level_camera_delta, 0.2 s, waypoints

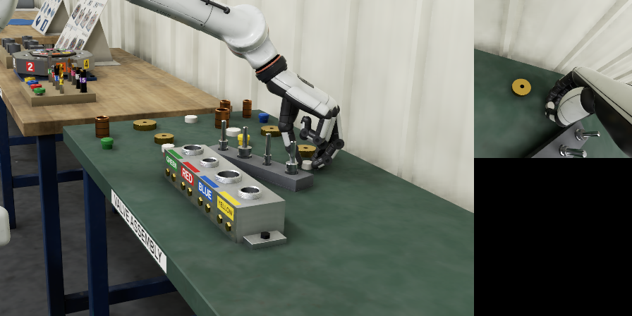R 156 403 1254, 0 100 0, 100 0 -4, 15, tips 21 48 176, 34 84 178, 9 86 177, -14 58 82, -31 59 74. Base. Camera 1275, 1 31 95, 100 -3 0

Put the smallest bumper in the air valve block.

R500495500500500500485t501506499i499496499m500498499r499502498l500500499
